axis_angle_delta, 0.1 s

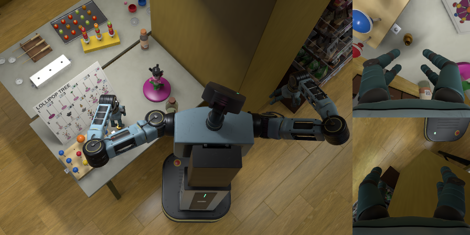R 275 -385 243, 0 0 -100, 0 100 0, 112, tips 19 -66 131, 19 66 131, -19 66 131, -19 -66 131. L 213 433 103, 0 -14 -99, 100 -6 1, 43, tips 19 30 131, 19 -29 131, -19 -30 131, -19 29 131. Base. Camera -493 187 1897, 37 -2 -93, 1 -100 3

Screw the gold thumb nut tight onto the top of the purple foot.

right position: 0.0 0.0 0.0; rotation: 0.10 0.99 -0.05 0.1
left position: -0.9 -0.1 -2.6; rotation: 0.50 0.20 -0.84 1.6; gripper: 4.3; thumb: 0.0 0.0 0.0; index: 0.0 0.0 0.0; middle: 0.0 0.0 0.0; ring: 0.0 0.0 0.0
